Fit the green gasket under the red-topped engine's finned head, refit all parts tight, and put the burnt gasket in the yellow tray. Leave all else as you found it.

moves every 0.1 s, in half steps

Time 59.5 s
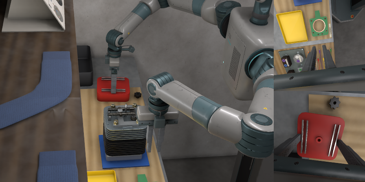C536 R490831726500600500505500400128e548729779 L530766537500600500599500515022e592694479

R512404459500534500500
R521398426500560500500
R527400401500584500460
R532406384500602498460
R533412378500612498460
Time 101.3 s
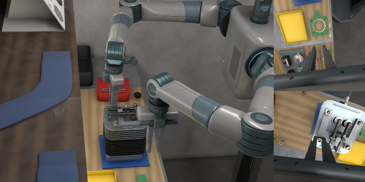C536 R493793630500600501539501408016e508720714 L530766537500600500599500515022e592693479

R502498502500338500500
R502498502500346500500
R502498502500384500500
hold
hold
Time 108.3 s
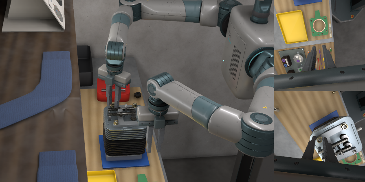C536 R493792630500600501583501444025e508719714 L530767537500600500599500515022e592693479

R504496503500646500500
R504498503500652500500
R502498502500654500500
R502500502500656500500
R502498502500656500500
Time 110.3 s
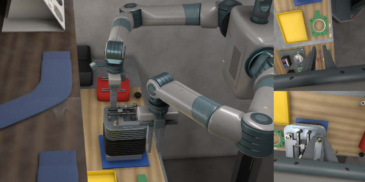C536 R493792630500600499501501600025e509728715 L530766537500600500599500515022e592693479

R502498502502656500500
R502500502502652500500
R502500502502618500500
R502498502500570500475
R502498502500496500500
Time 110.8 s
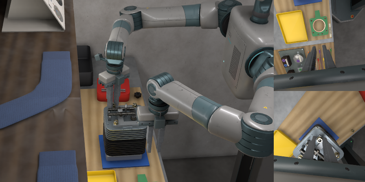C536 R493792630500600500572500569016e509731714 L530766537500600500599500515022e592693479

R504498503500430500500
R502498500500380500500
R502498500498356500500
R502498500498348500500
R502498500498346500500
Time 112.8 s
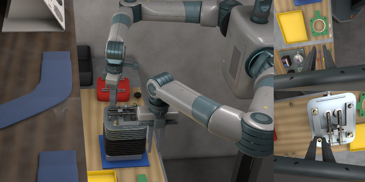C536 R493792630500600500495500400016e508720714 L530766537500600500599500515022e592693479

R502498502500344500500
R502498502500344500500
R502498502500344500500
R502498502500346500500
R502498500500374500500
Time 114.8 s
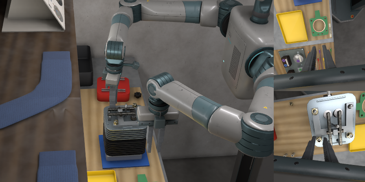C536 R493792630500600501476501403025e508720714 L530766537500600500599500515022e592693479

R501500504500656500500
R502500502500656500500
R502498502500656500500
R502498502500656500500
R504498503500656500500
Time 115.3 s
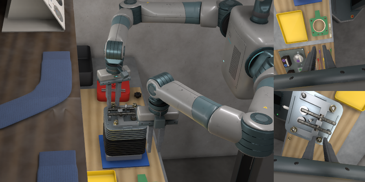C536 R493792630501600500404501472025e508723714 L530766537500600500599500515022e592693479

R504498503500656500500
R504498503500656500500e501510496
R502498502500656500500
R502498502502656500500
R502498502502654500500
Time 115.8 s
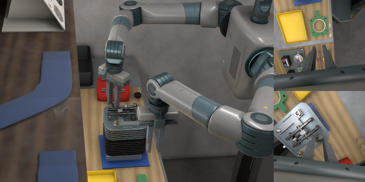C536 R493792630501600500427501568025e509725715 L530766537500600500599500515022e592693479

R502498502502654500500
R502498502500656500500
R502500502500656502500
R502498502500656502500
R502498502500656500500
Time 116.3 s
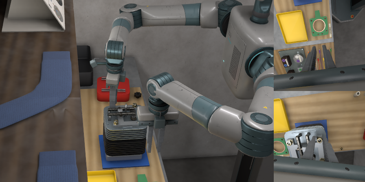C536 R493792630500600499521501598025e509729714 L530766537500600500599500515022e592693479

R504498503500652500500
R502500502500618500500
R502498502500570500475
R502498502500496500500
R502498502500430500500
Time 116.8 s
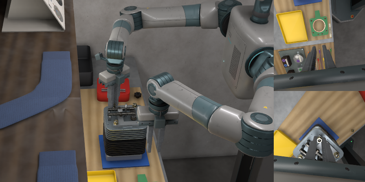C536 R493792630500600500569500573016e510731714 L530766537500600500599500515022e592693479

R502498502500380500500e496480499
R502498502500356500500
R502498502500348500500
R502498502500346500500
R502498500498346500500
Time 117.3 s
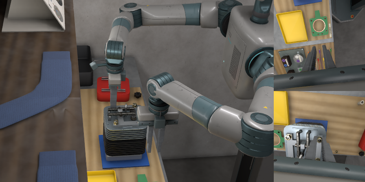C536 R493792630500600500482500598016e509728714 L530766537500600500599500515022e592693479

R502498500498344500500
R502498500498344500500
R502498500498344500500
R502498500498344500500
R502498500498344500500
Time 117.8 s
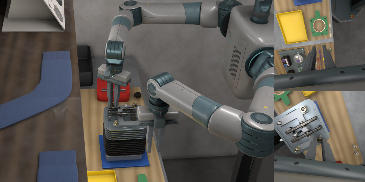C536 R493792630500600500406500534016e509725714 L530766537500600500599500515022e592693479

R502498500498344500500
R502498502498344500500e498482500
R502498502498344500500
R502498502498344500500
R502498502500344500500
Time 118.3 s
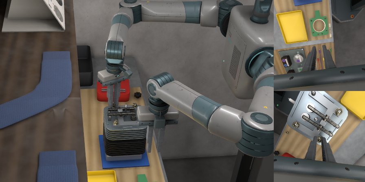C536 R493792630500600500423500436016e508722714 L530766537500600500599500515022e592693479

R502498502500344500500
R502498500500344500500
R502498500500344500500
R502498500500344500500
R502498502498344500500
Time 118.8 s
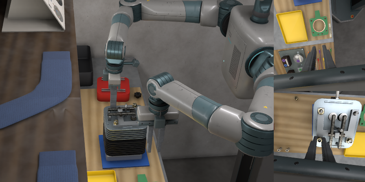C536 R493792630500600501516501401016e508720714 L530766537500600500599500515022e592693479

R502498502498344500500
R502498502498344500500
R502498502500346500500
R502498502500374500500
R502498502500418500500
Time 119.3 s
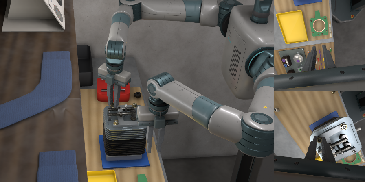C536 R493792630500600501591500458016e508718714 L530766537500600500599500515022e592693479

hold
hold
hold
hold
R502498502500508500510
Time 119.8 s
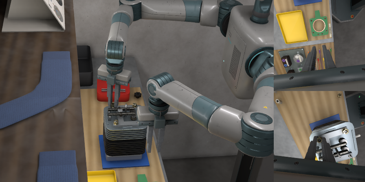C536 R493792630500600501595500468016e508718714 L530766537500600500599500515022e592693479

R502498502500546500509
R502498502500590500500
R502498502500628500500e499504494
R504498503500646500500
R504498503500652500500
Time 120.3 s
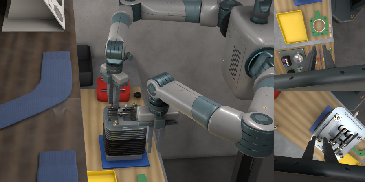C536 R493792630500600501555501417025e508719714 L530767537500600500599500515022e592693479

R504498503500654500500
R502500502500656500500
R502500502500656500500
R502498502500656500500
R504498503500656500500
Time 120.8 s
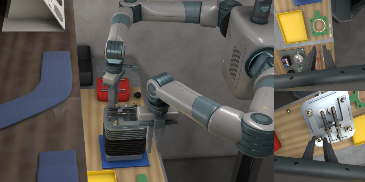C536 R493792630500600500457501410025e508721714 L530766537500600500599500515022e592693479

R504498503500656500500
R504498503500656500500
R502498502500656500500
R502498502500656500500e501510496
R502500502500656500500
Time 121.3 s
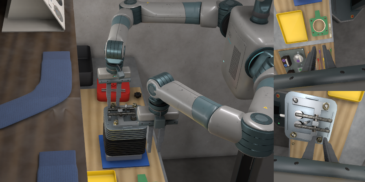C536 R493792630501600500400501492025e508723714 L530766537500600500599500515022e592693479

R502498502500656500500
R502498502500656500500
R502498502500656500500
R502498502502656500500
R502500502502656500500
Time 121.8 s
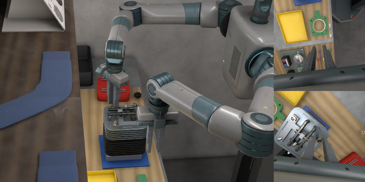C536 R493792630500600500443501582025e509726715 L530766537500600500599500515022e592693479

R502498502502654500500
R502498502500654500500
R502498502500656502500e502512500
R502498502500656500500
R504500503500654500500
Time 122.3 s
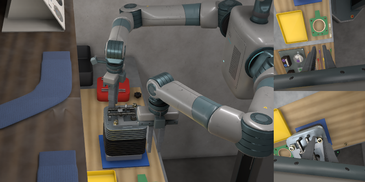C536 R493792630500600500541500591025e509728714 L530766537500600500599500515022e592693479

R504500503500618500500
R504500503500570500475
R502496502500494500500
R502496502500426500500
R502496502500376500500
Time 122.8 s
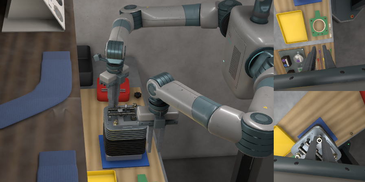C536 R493792630500600500557500582016e509730714 L530766537500600500599500515022e592693479

R502496502500352500500
R500496502500344500500
R500496502498342500500
R500494502498340500500
R500494502498340500500
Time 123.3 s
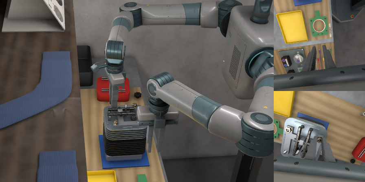C536 R493792630501600500459500591016e509727714 L530766537500600500599500515022e592693479

R500494500498340502500
R502494500498340502500
R502494500498338500500
R502494500498338500500e497480495
R502494500498338500500
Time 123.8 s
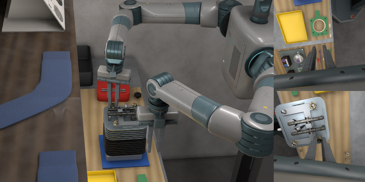C536 R493792631500600501400500507016e508724714 L530766537500600500599500515022e592693479

R502494500498340500500
R502494500498340500500
R502494500498340500500
R502492500498338500500
R504492501498338498500
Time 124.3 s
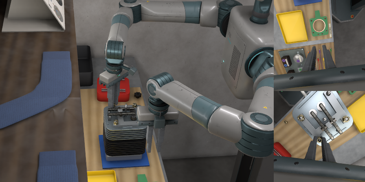C536 R493792631500600500446500416016e508721714 L530766537500600500599500515022e592693479

R504492501500340500500
R504492501500340500500
R504492501500340500500
R504492501500338500500
R504492503500338500500
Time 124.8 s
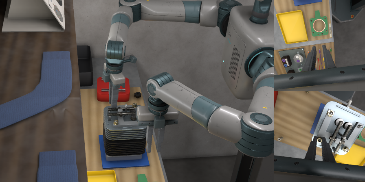C536 R493792630500600501548501412016e508719714 L530766537500600500599500515022e592693479

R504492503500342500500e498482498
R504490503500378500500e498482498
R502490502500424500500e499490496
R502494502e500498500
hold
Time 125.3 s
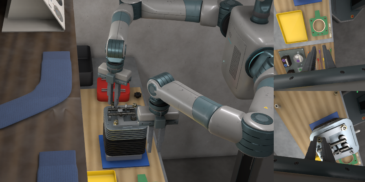C536 R493790630500600500591501459016e508717714 L530766537500600500599500515022e592693479

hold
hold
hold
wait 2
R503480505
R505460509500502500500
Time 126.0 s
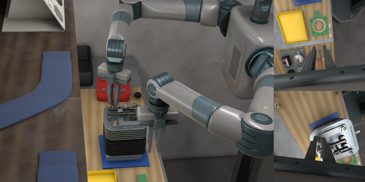C536 R493790630500600500591501460016e508717714 L530766537500600500599500515022e592693479

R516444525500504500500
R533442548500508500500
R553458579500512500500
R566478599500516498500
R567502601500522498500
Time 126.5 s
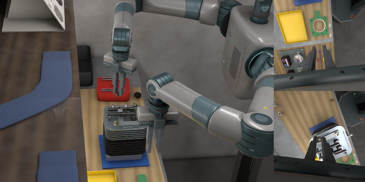C536 R499781639499600500589501455016e510712724 L530767537500600500599500515022e592693479

R561524592500526498500
R558556586500530498500
R556584582500534498500
R558608584500534500500
R558618586502536500500e543566575
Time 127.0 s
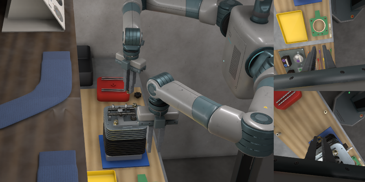C536 R510792656500600500578500438016e516719741 L530766537500600500599500515022e592693479

R560624586502534500500e547568574
R560624586500534500500e554568573
R560626586500530500500
R558626584500526500500
R556630582500520500500
